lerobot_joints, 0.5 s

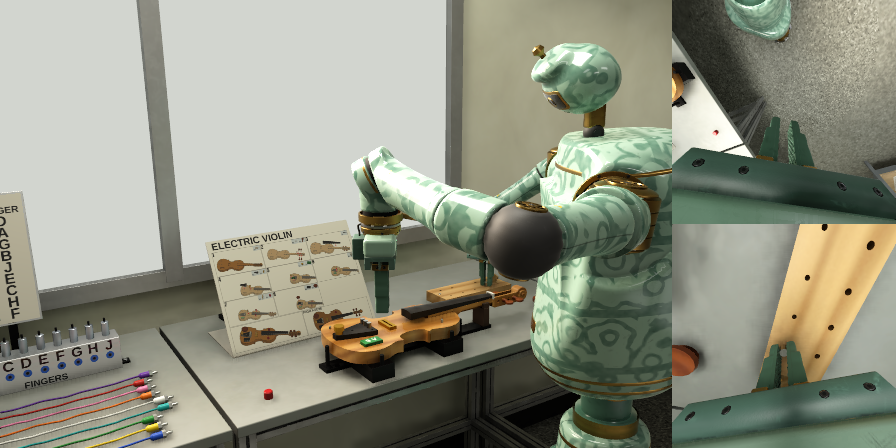R joints 95 103 -128 91 -107 61 -99, 222 -628 46, 0 0 -100, 94 -35 0, 10. L joints 105 63 -87 114 140 -122 98, 419 299 314, -1 0 -100, -7 100 0, 13. Torso joints 369. Base. Camera 292 1284 684, 19 -95 -23, -98 -19 -3
{"right_j1.pos": 95.4, "right_j2.pos": 103.3, "right_j3.pos": -127.6, "right_j4.pos": 90.8, "right_j5.pos": -107.0, "right_j6.pos": 61.2, "right_j7.pos": -98.6, "right_grip.pos": 9, "left_j1.pos": 104.5, "left_j2.pos": 62.7, "left_j3.pos": -87.1, "left_j4.pos": 113.8, "left_j5.pos": 140.5, "left_j6.pos": -121.9, "left_j7.pos": 97.9, "left_grip.pos": 12, "t1.pos": 369.0, "forward.pos": 0.0, "left.pos": 0.0, "turn_left.pos": 0.0}

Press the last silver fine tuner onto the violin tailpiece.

{"right_j1.pos": 90.8, "right_j2.pos": 107.7, "right_j3.pos": -111.4, "right_j4.pos": 102.7, "right_j5.pos": -116.3, "right_j6.pos": 76.4, "right_j7.pos": -98.3, "right_grip.pos": 0, "left_j1.pos": 104.4, "left_j2.pos": 62.7, "left_j3.pos": -87.1, "left_j4.pos": 113.7, "left_j5.pos": 140.4, "left_j6.pos": -121.9, "left_j7.pos": 97.8, "left_grip.pos": 12, "t1.pos": 369.1, "forward.pos": -0.1, "left.pos": 0.2, "turn_left.pos": 0.0}
